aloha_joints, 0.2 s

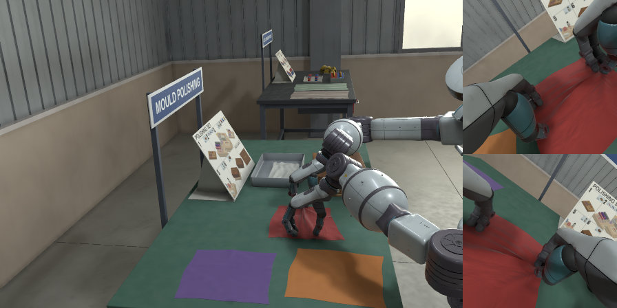R joints 116 31 -78 115 48 -93 78, 731 17 28, 1 -1 -100, 100 0 1, 0, tips 22 51 152, 29 68 154, 6 66 153. L joints 106 58 -68 124 51 -82 63, 713 207 20, 1 -1 -100, -100 0 -1, 46, tips 21 -24 153, 30 -91 155, 6 -91 154. Torso joints 291. Base. Camera 627 1549 733, 22 -92 -31, -98 -21 -6
[1.851, 1.016, -1.183, 2.156, 0.895, -1.434, 1.092, 0.39, 0.021, -0.024, 0.153, 0.030, -0.091, 0.155, 0.006, -0.091, 0.154, 2.017, 0.543, -1.367, 1.999, 0.834, -1.626, 1.355, 0.00, 0.022, 0.051, 0.152, 0.029, 0.068, 0.154, 0.006, 0.066, 0.153, 0.291, 0.000, 0.000, 0.000]

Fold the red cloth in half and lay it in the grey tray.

[1.849, 1.015, -1.185, 2.156, 0.892, -1.433, 1.092, 0.32, 0.021, -0.028, 0.153, 0.030, -0.086, 0.155, 0.006, -0.087, 0.155, 2.017, 0.543, -1.367, 1.998, 0.833, -1.626, 1.355, 0.00, 0.024, 0.069, 0.145, 0.029, 0.054, 0.149, 0.006, 0.062, 0.151, 0.291, 0.000, 0.000, 0.000]
